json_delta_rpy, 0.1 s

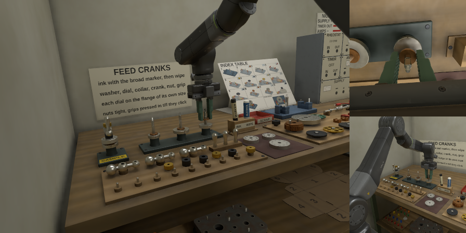R 716 54 940, 0 0 -100, 3 -100 0, 27. Camera 19 415 1129, 92 -32 -22, -35 -93 -8

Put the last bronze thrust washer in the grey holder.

{"arm": {"position": {"x": -0.2, "y": -0.1, "z": -5.2}, "grip": 0.17}}
